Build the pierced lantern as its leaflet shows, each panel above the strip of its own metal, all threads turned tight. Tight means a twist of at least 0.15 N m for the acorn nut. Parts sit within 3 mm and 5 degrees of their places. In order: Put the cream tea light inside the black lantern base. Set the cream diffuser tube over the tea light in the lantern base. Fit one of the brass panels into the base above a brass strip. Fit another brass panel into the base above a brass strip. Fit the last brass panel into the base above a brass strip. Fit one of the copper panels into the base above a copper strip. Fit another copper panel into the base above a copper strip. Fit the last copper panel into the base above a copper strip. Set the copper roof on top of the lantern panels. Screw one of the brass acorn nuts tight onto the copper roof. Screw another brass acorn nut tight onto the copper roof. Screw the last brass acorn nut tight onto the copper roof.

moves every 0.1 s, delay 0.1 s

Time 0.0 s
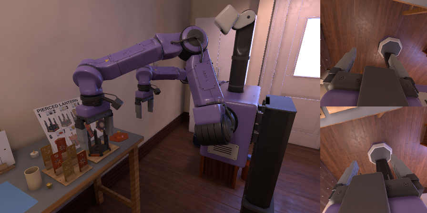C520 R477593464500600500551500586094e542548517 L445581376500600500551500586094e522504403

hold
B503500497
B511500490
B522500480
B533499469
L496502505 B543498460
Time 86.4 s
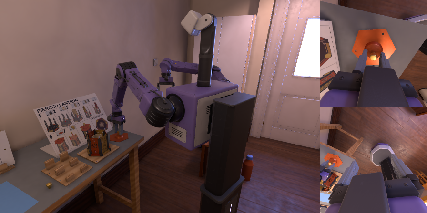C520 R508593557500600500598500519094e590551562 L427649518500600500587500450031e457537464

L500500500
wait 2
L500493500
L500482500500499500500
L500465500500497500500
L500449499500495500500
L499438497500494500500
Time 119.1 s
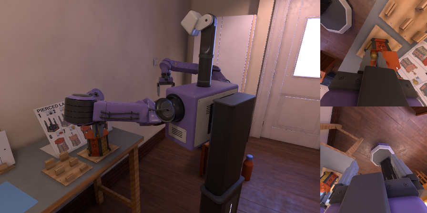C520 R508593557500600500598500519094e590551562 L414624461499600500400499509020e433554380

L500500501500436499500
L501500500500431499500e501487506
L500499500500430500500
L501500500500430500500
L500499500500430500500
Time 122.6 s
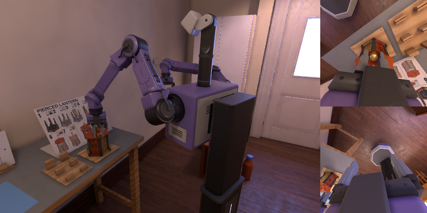C520 R508593558500600500598500519094e590551562 L414624461500600500405500470029e470508443

hold
L500500500500523500471
L500500500500545500500
L500499500500562500500e483495472
L500499500500566500500
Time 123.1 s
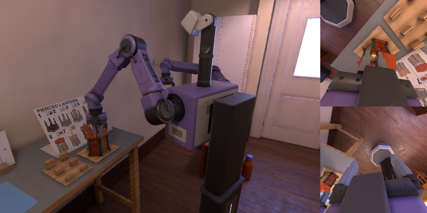C520 R508593558500600500598500519094e590551562 L414624461500600500400500500020e468508441

L500500500500567500500
L500500500501567500500
L500500500501567499500e479502466
L500500500500568499500
L500500500500568499500
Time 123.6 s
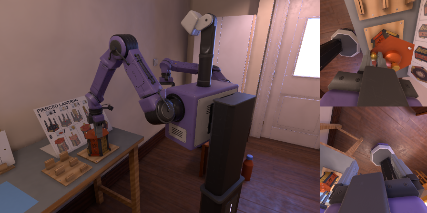C520 R508593558500600500598500519094e590551562 L414624461500600500446500584020e461507428

L500500500500567499500e478509465
L500500500500567499500
L500500500500567500500
L500500501500567500500e478516466
L500500501500567500500
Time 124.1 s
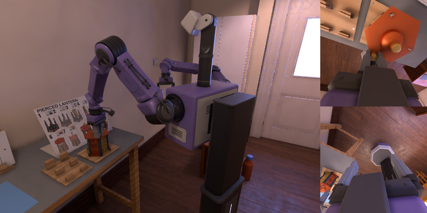C520 R508593557500600500598500519094e590551562 L414624461500600500542500591020e452511414

L500500501500567499500
L500500501501567499500
L500500501501567499500e481527468
L500500501501567499500
L500500501501567499500e482531471
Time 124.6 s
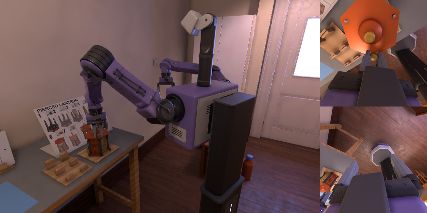C520 R508593557500600500598500519094e590551562 L414624461500600499597500524020e444520400

L500500501500568499500
L501500501500568500500e485532477
L501500501500567500500
L501500501500567499500
L501500501500567499500e490530484
